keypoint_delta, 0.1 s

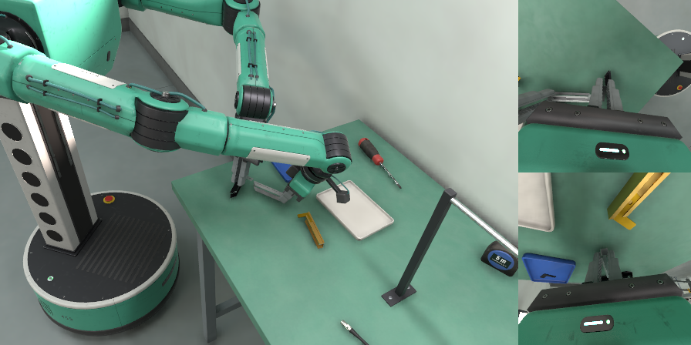R 111 770 761, -40 89 22, -47 1 -88, 12. L -11 736 780, -14 97 -20, -82 0 57, 9. Camera 793, 4 67 74, 100 -6 0

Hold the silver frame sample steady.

R492495473496501492507500515 L494501487508500494493500505
